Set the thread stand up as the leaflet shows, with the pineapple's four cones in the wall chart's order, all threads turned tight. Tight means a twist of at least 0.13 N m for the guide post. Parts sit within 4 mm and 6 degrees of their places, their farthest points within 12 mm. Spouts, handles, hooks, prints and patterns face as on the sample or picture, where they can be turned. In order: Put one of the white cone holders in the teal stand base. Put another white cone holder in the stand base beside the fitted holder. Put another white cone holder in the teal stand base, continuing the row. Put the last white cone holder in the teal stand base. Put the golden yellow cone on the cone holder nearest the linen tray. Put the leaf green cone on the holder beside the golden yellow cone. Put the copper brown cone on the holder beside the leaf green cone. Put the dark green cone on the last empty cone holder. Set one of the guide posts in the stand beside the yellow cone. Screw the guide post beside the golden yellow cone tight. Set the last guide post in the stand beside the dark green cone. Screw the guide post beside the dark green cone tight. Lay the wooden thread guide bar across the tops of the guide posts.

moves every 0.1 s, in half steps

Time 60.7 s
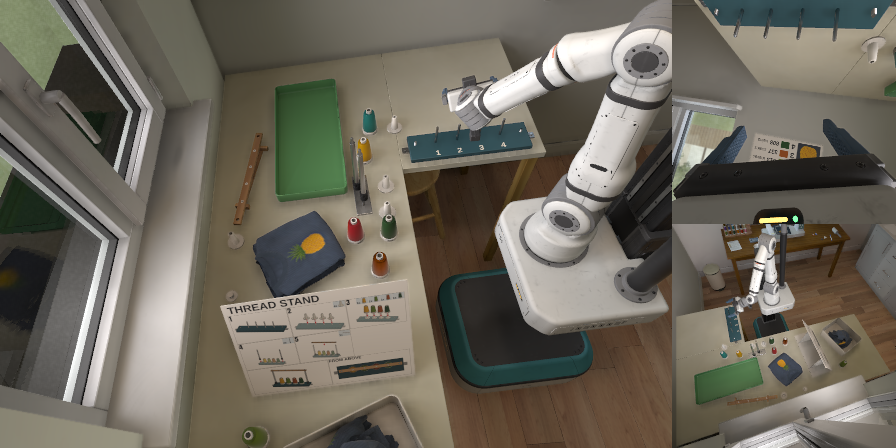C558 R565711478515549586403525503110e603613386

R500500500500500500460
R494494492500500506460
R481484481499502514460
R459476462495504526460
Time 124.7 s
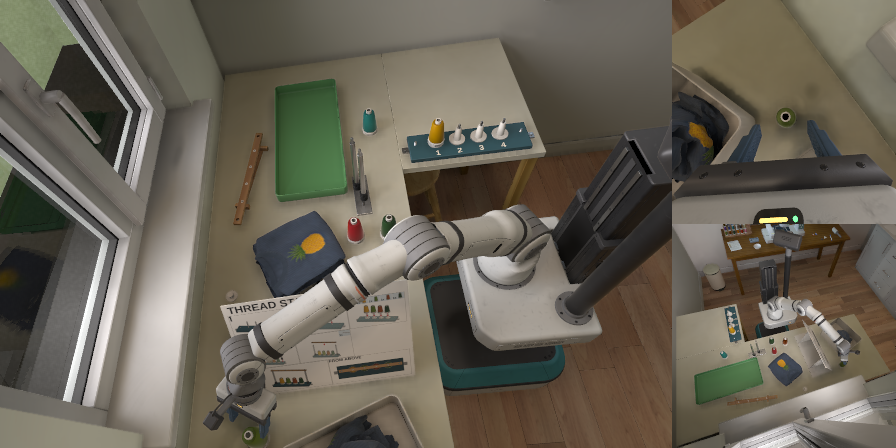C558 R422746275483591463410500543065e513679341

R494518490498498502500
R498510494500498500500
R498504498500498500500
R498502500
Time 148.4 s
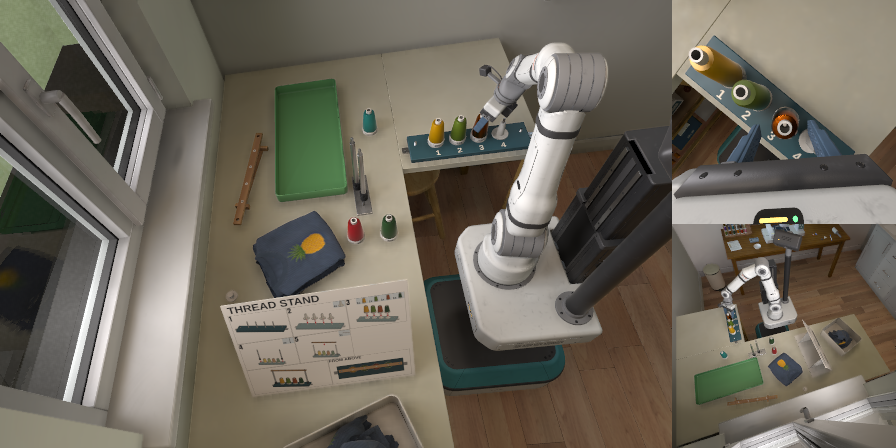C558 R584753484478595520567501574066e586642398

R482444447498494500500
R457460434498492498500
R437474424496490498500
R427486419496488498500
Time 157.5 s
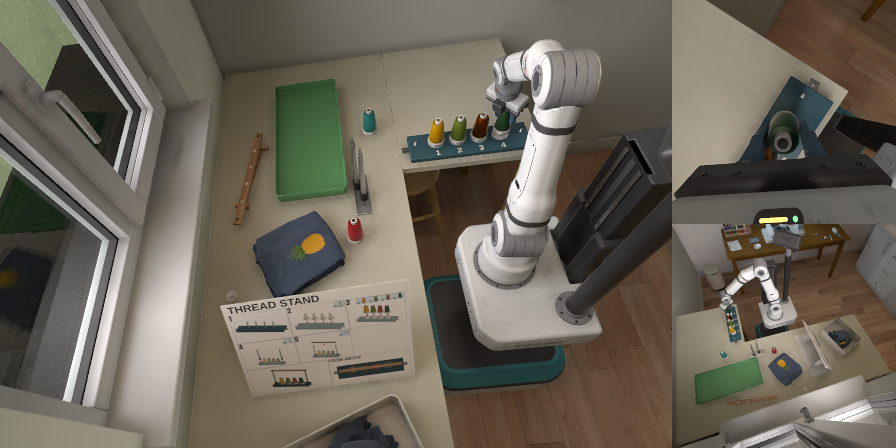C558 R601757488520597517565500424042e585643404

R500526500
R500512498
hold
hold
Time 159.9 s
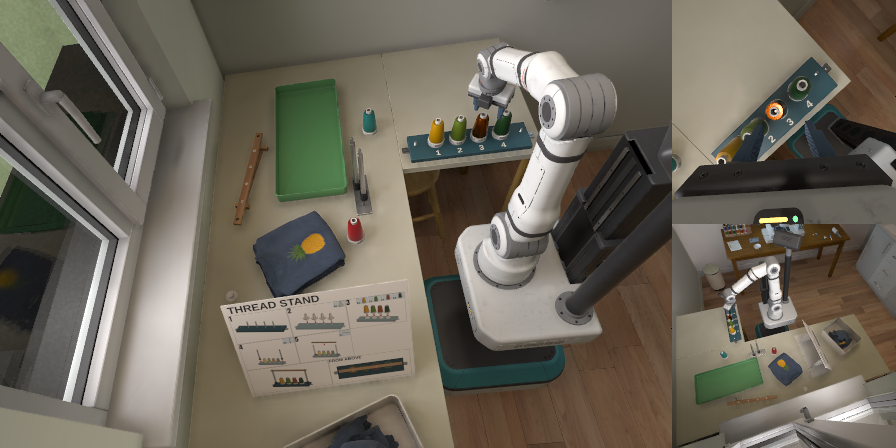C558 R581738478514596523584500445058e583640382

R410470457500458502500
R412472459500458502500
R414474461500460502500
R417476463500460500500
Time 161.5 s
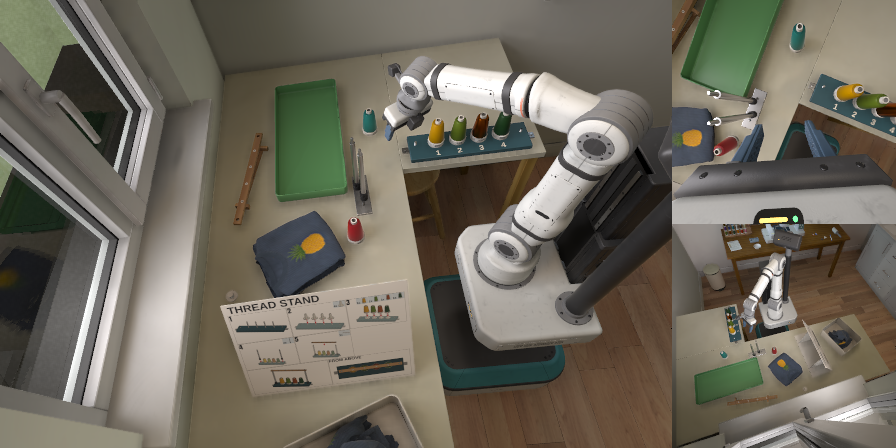C558 R513716446484595525584500554058e592640372

R404476456502460502500
R410484459500464502500
R421492465500472502500
R441502474500480502500
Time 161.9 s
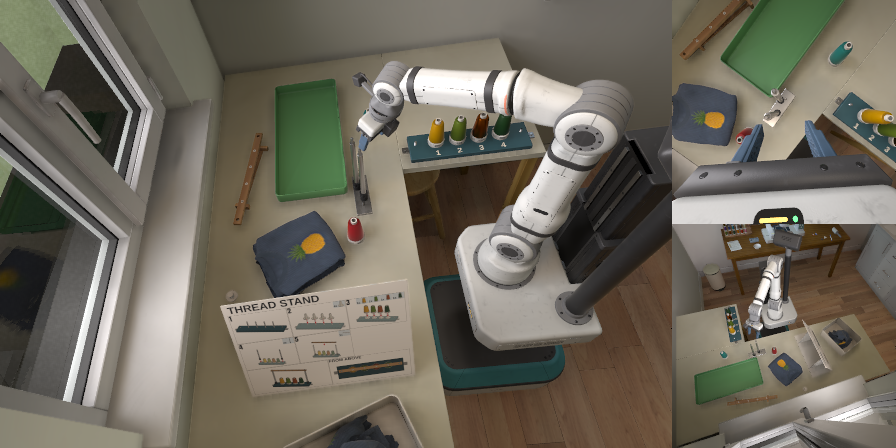C558 R495712438477595521568500573058e587640377

R463508485500486502500
R482510495
R492510498500496500500
hold
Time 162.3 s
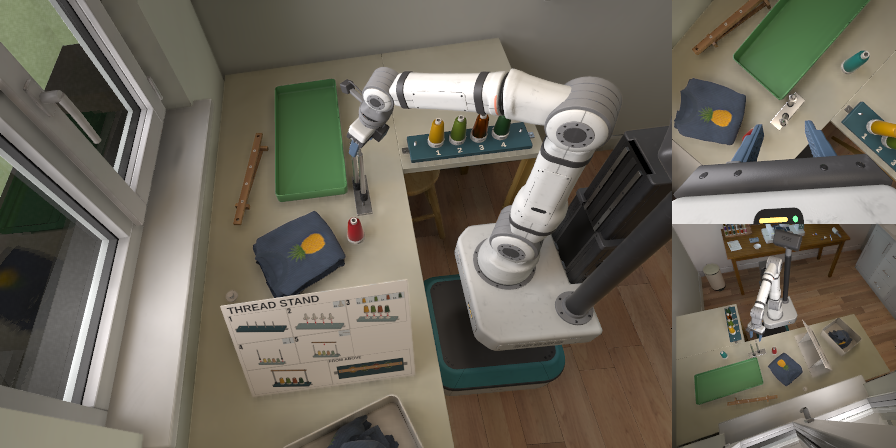C558 R490714435476595520563500577058e584640379

R498504500
hold
R500500500
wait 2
R498518502
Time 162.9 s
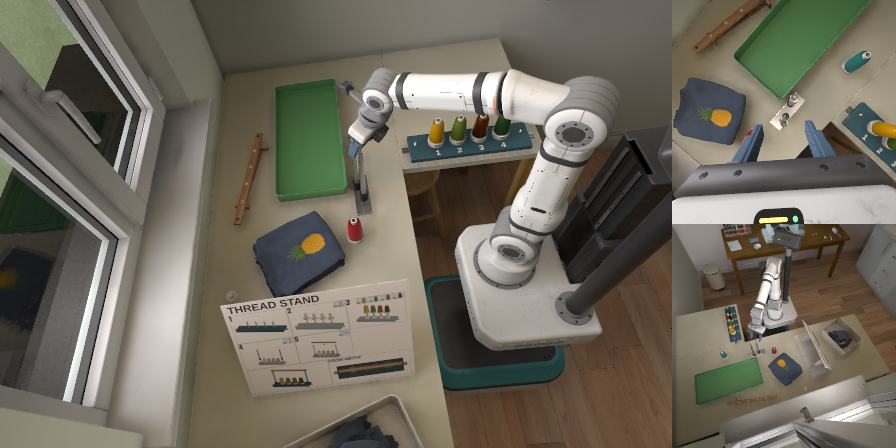C558 R490714435476595520563500578058e584640379

R494542504
R490566506
R490576508
R492566506
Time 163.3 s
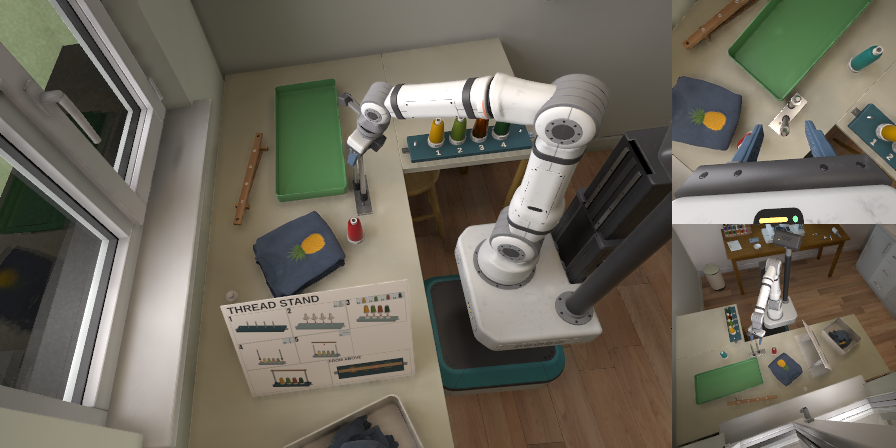C558 R488726437476595520563500578058e579640381

R494548506
R496528502
R498516502
R500508500
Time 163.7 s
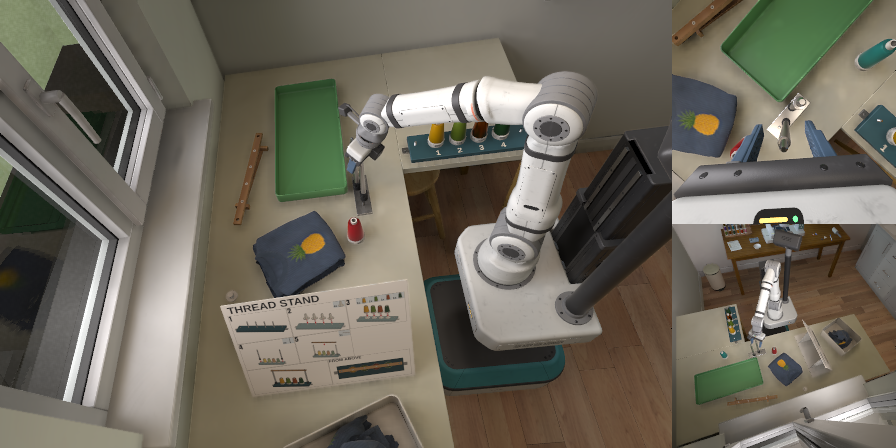C558 R487733437476595520563500577058e576640383

hold
R500502500
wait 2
R500498500500500500460
R500498500500500500460
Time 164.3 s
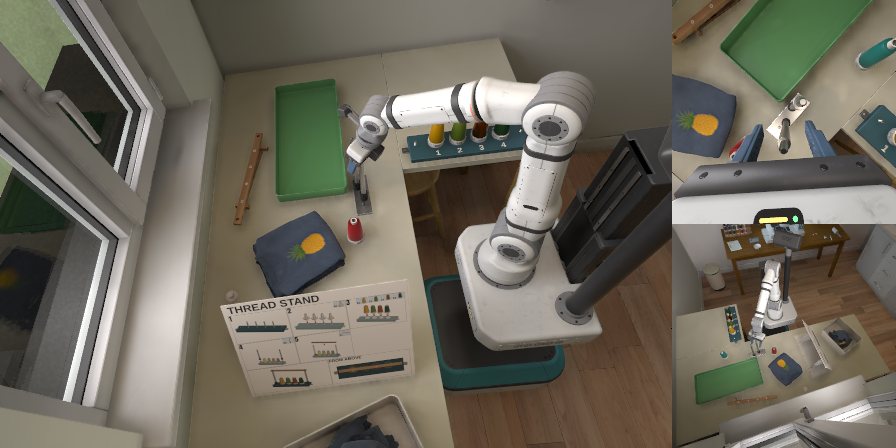C558 R487734437476595520563500577058e576640384

R500498500500500500460
R500500500500500500460
R500500500500500500460
hold
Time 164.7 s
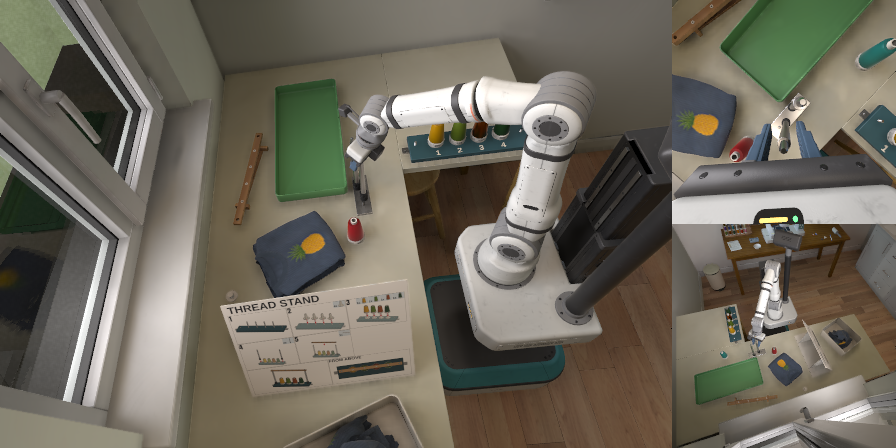C558 R487734437476595520563500577030e576640383

hold
hold
hold
hold
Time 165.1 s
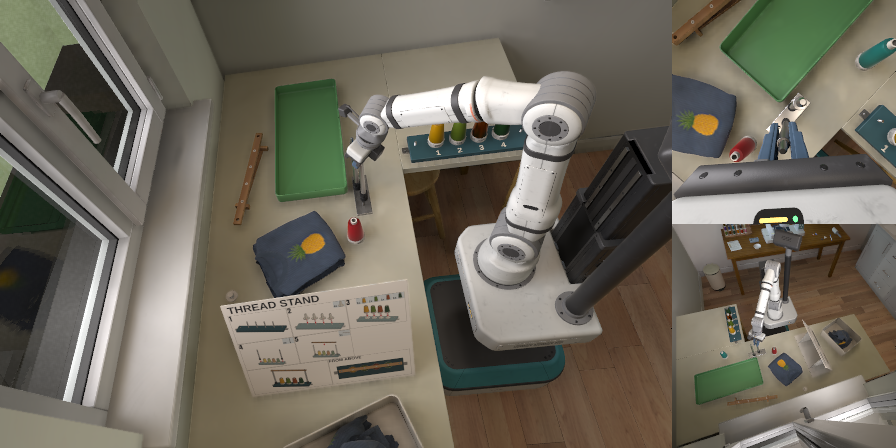C558 R487734437476595520563500577013e576640383

R500490500
R502474500
R508458508500502500500
R521450521500506500500
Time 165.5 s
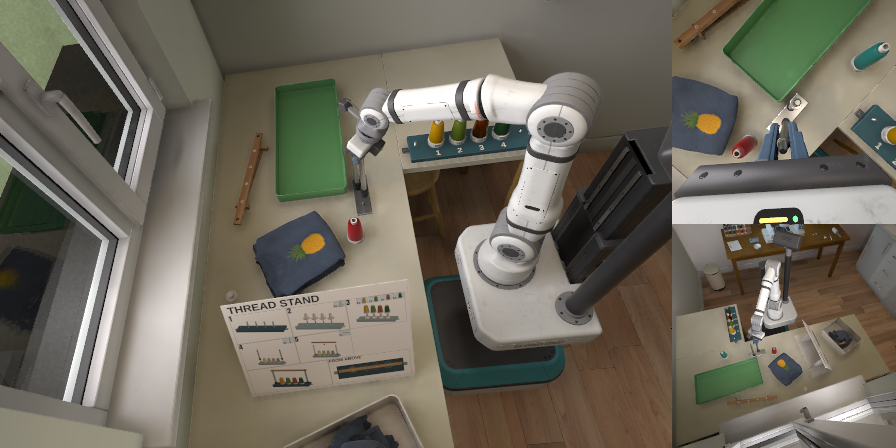C558 R488728438476595520564500577013e578640383

R540454543500510500500
R560464564500516500500
R575476581500520500500
R579484587502524500500
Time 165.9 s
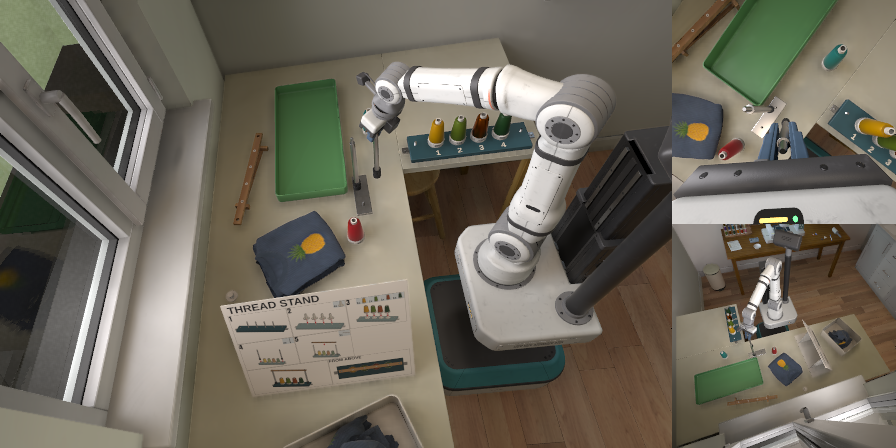C558 R501721452478595522572501569013e582640381

R581492587502524500500
R581496587500524500500
R581498589500524498500
R583500589500524498500
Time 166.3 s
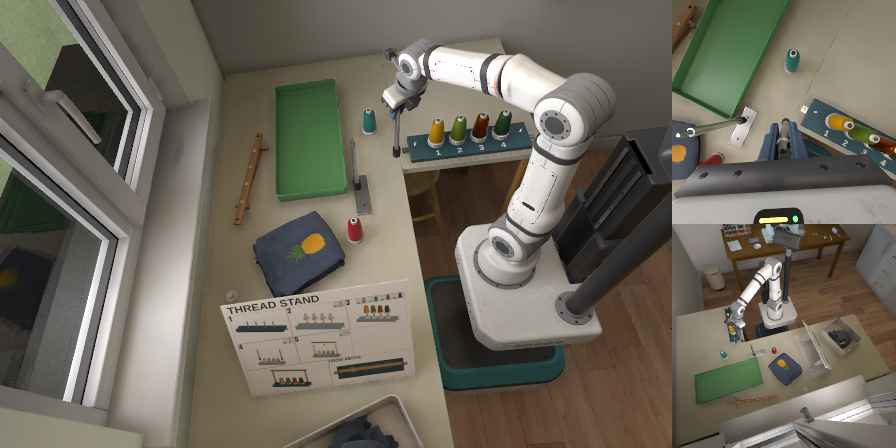C558 R517720469482595525583501556013e581640382

R577504581502522498500
R569510573502520500500
R554516558502516500500
R538518541500510500500
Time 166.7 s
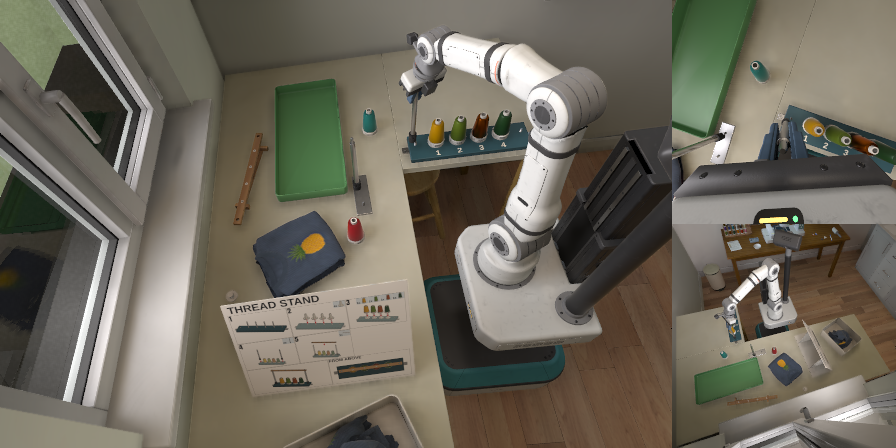C558 R530723483485595528589501545013e580640386

R521518523
R508514512500502498500
R504510504
R502506500500502500500
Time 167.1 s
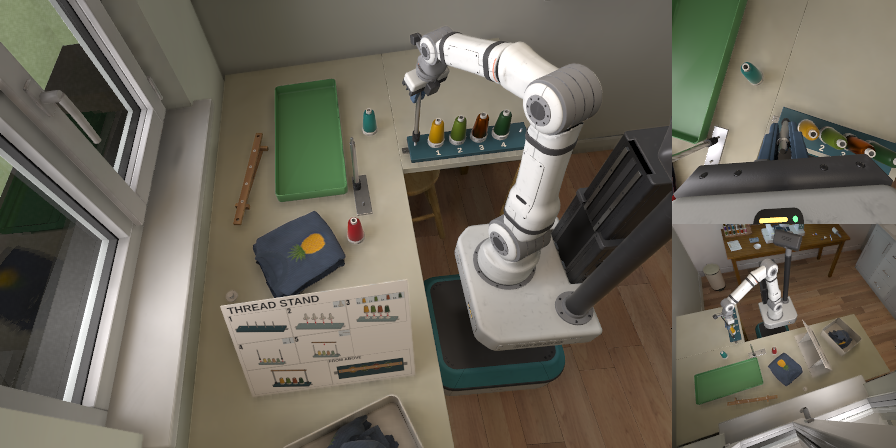C558 R532725485486595528590500544013e579640389

hold
R500500500
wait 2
R500504500502500500500
R500510498
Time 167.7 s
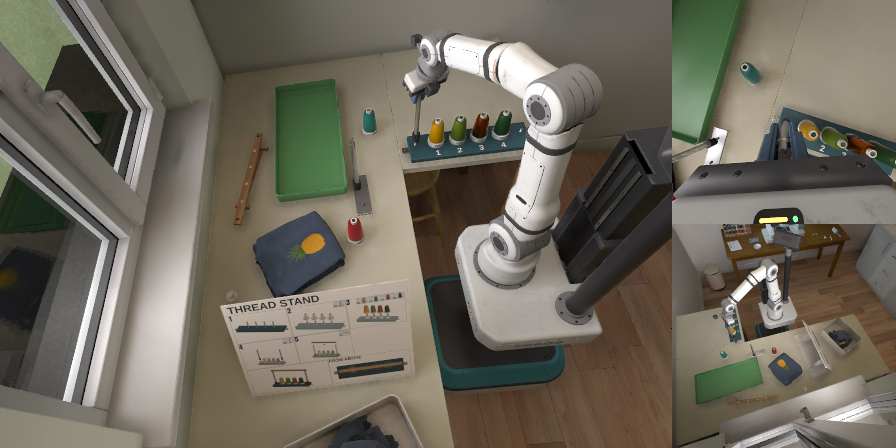C558 R532726485486595529590500544013e579640389

R500514498
R500514498
R500514500
R500512500
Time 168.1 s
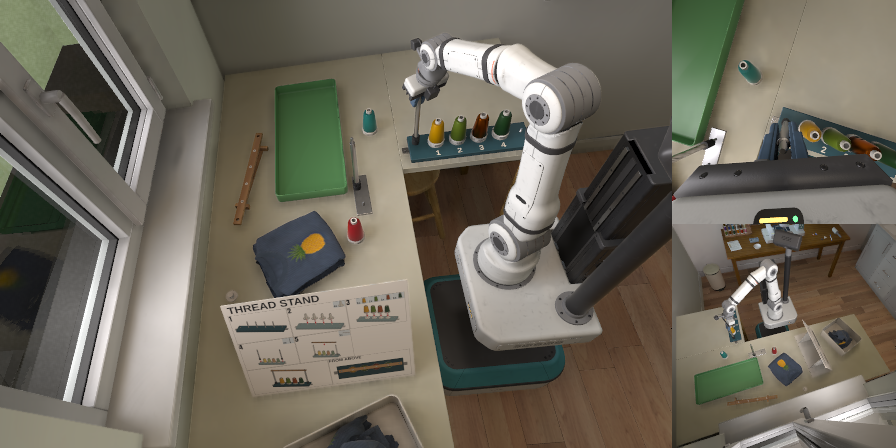C558 R532729485486595529590500544013e578640389

R500508500
hold
hold
hold
R500500500500500502516
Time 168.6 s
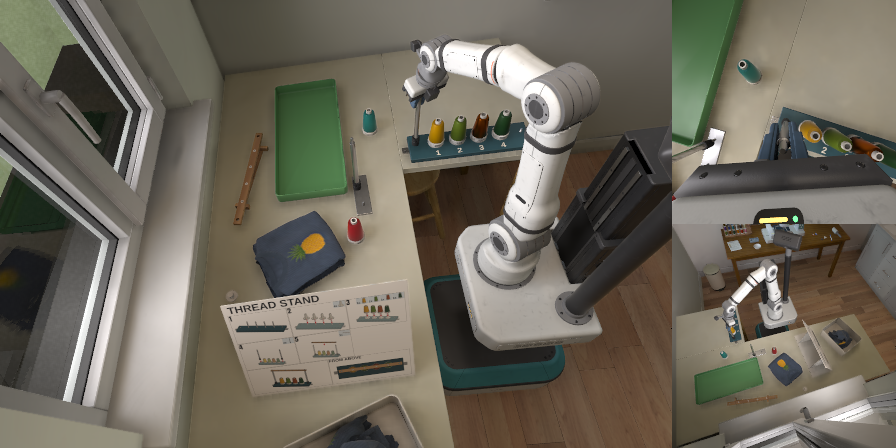C558 R532730485486595529590500544013e578640390

hold
hold
hold
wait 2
R500500498496500496500
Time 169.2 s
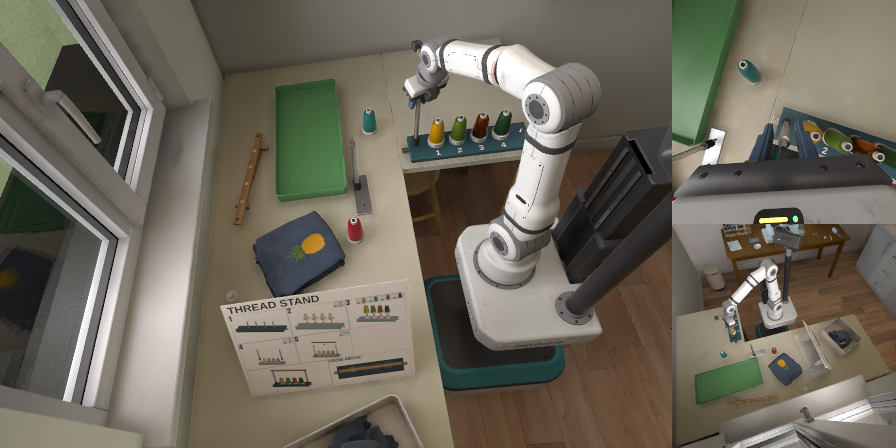C558 R532730485485595529590501544029e578640390

R502502498488500492500
R500502496482478489500
R500502496481438487500
R500502494481408485500
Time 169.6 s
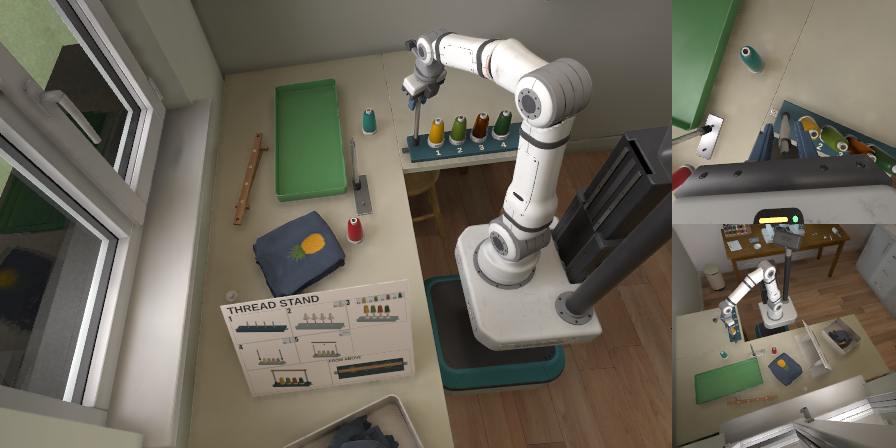C558 R532730484488598517581500559029e576641395

R502502494483396483500
R502502496487394478500
R506500498493394476500
R504500498497396482500
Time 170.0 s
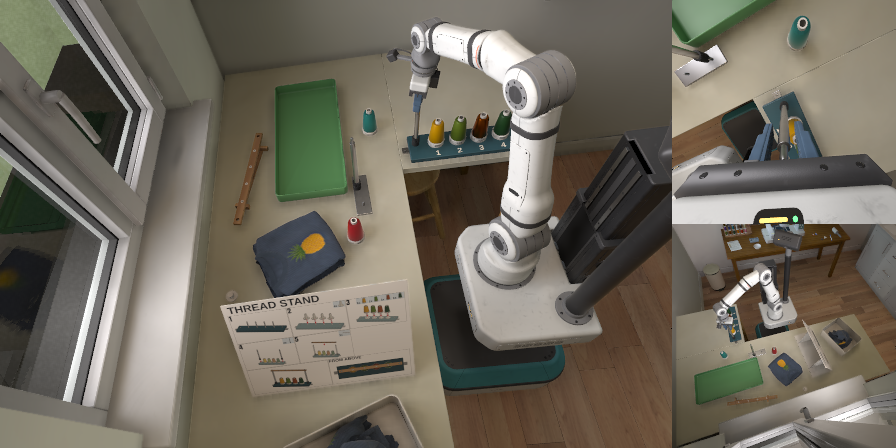C558 R532731483496600501520500598029e573643402

R502500498500396490500
R502500500500394496500
R500500500500394500500
R500500500500396500500
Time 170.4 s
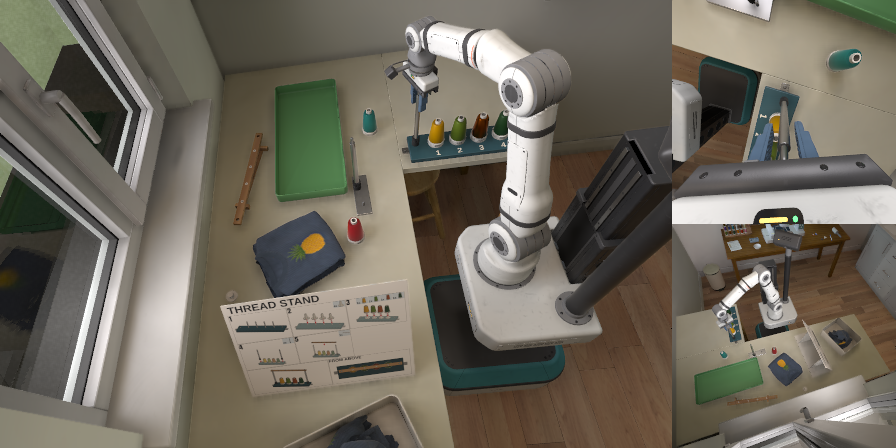C558 R533731483500600499449501586029e572643404

R500500500500396500500
R500500500500394500500
R500500500500394500500
R500500500500394500500
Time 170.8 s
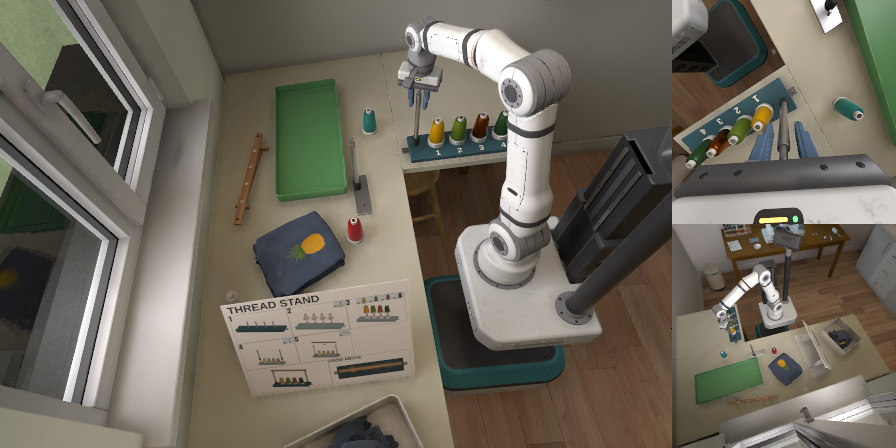C558 R533731483500600499405500530029e572643404

R500498500500394500500
R500500500500418500500
R500500500500456500500
hold
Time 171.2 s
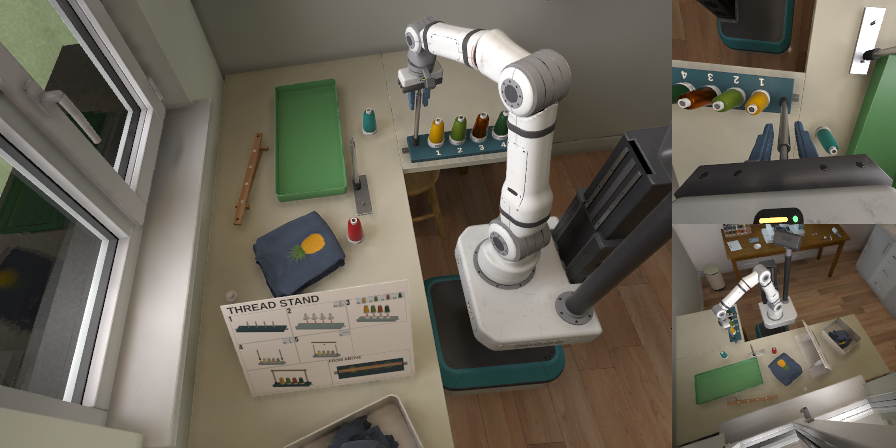C558 R533731483500600499403500475029e572643404

hold
hold
R500500500500500500479
hold
hold
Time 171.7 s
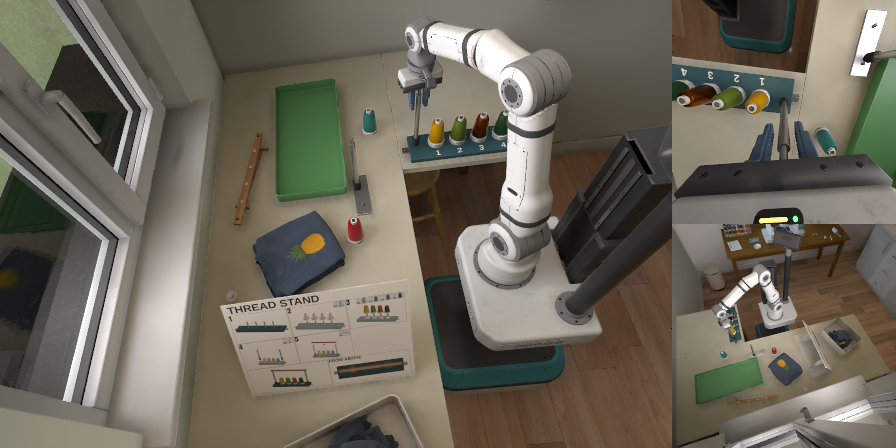C558 R533731483500600499403500474025e572643404

hold
hold
hold
R500498500500526500500
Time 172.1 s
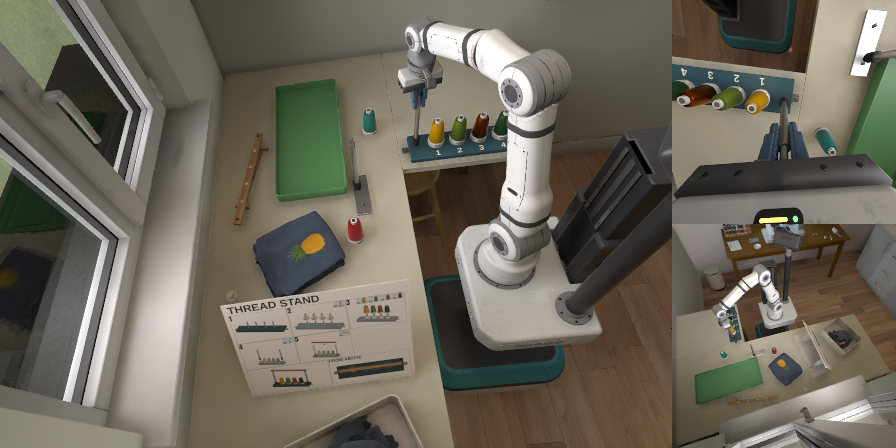C558 R533731483500600499403500474013e572643404

R500500500500570500494
R500500500500606500500
R500500500500618500500
R500500500500620500500
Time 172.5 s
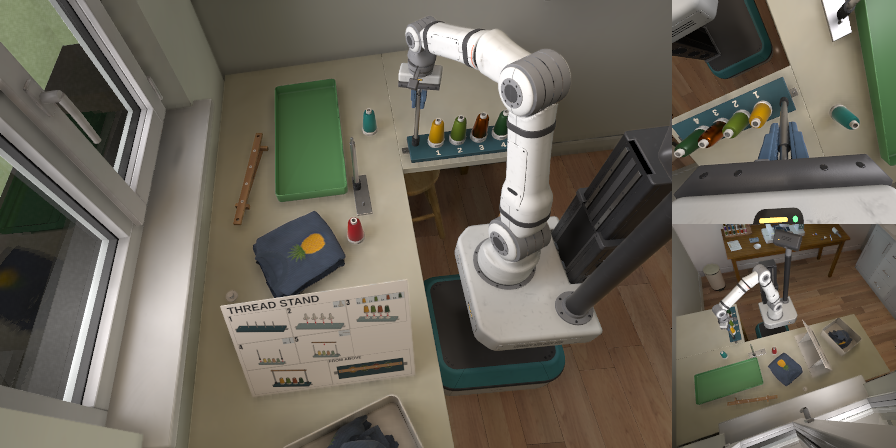C558 R533731483500600499406500535013e572643404

R500500500500620500500
R500498500500620500500
R500500500500620500500
R500500500500620500500
